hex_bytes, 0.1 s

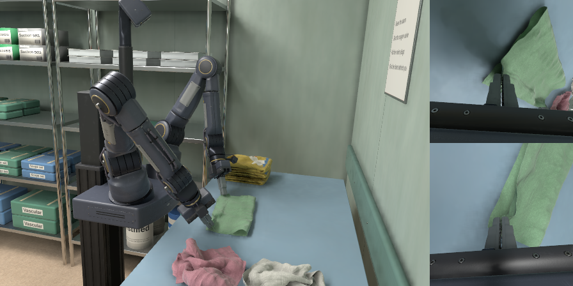R -2 544 1092, 44 82 36, 75 -56 34, 2. L 52 541 1364, 19 82 -54, 43 -56 -70, 2. Base. Camera 1409, 1 24 97, 100 -3 0

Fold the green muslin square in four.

800800800800800800F6D800800800800800800F7D800800800
